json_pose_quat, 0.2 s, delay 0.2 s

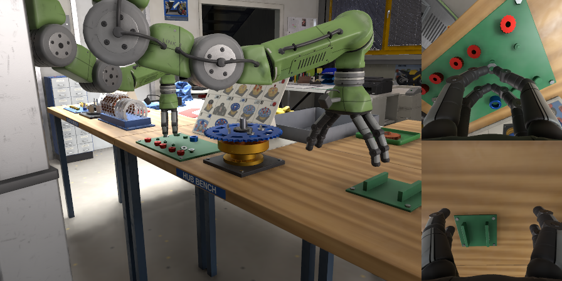R 459 -401 961, 0 -1 -100, 16 99 -1, 126, tips 19 -81 143, 18 80 143, -18 81 143, -18 -81 143. L 531 293 898, 0 0 -100, 71 71 0, 6, tips 18 9 147, 18 -13 146, -18 -6 146, -18 5 146. Base. Camera -272 -695 1183, 70 67 -25, 69 -72 -3
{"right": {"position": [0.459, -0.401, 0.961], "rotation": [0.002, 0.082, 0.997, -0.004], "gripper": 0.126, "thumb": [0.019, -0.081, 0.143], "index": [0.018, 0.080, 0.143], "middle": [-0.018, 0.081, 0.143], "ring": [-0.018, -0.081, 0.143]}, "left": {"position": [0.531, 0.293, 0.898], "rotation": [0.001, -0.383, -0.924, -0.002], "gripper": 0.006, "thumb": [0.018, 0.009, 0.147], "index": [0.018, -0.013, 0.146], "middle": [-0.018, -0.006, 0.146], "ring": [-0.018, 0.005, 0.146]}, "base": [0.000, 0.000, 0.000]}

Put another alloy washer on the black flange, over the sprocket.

{"right": {"position": [0.459, -0.402, 0.961], "index": [0.018, 0.081, 0.142], "ring": [-0.018, -0.080, 0.143]}, "left": {"position": [0.542, 0.219, 0.939], "rotation": [0.002, -0.329, -0.944, 0.001], "gripper": 0.000, "thumb": [0.018, -0.003, 0.141], "index": [0.018, 0.004, 0.139], "middle": [-0.018, 0.008, 0.139], "ring": [-0.018, -0.009, 0.138]}}
